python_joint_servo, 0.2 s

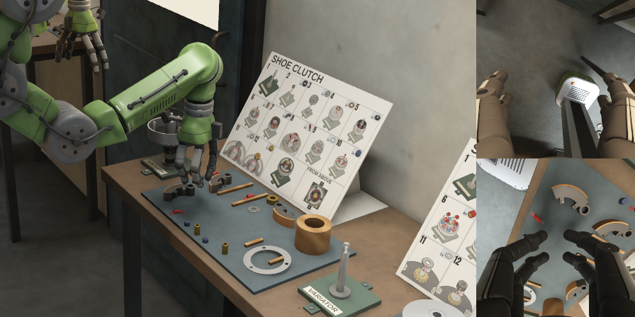R joints -3 -24 59 77 123 145 95, 436 -177 91, 1 1 -100, 86 51 1, 21, tips 18 -18 147, 18 19 147, -18 18 147, -18 -18 147. L joints 34 -11 78 45 60 -148 136, 441 438 168, 0 0 -100, 34 -94 0, 126, tips 18 74 147, 18 -74 147, -18 -74 147, -18 74 147. Torso joints 797. Base. Camera -272 -1279 762, 54 72 -43, 82 -57 5
right.servo_j([-0.050, -0.421, 1.029, 1.345, 2.141, 2.535, 1.653])
right.gripper.move(0.021)
right.move_thumb(0.018, -0.018, 0.147)
right.move_index(0.018, 0.019, 0.147)
right.move_middle(-0.018, 0.018, 0.147)
right.move_ring(-0.018, -0.018, 0.147)
left.servo_j([0.586, -0.193, 1.369, 0.788, 1.040, -2.575, 2.372])
left.gripper.move(0.126)
left.move_thumb(0.018, 0.074, 0.147)
left.move_index(0.018, -0.074, 0.147)
left.move_middle(-0.018, -0.074, 0.147)
left.move_ring(-0.018, 0.074, 0.147)
torso.move(0.797)
base.move(0.000, 0.000, 0.000)

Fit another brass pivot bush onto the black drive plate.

right.servo_j([0.106, -0.500, 1.026, 1.374, 2.208, 2.438, 1.388])
right.move_index(0.018, 0.018, 0.147)
left.servo_j([0.585, -0.194, 1.369, 0.789, 1.039, -2.575, 2.372])
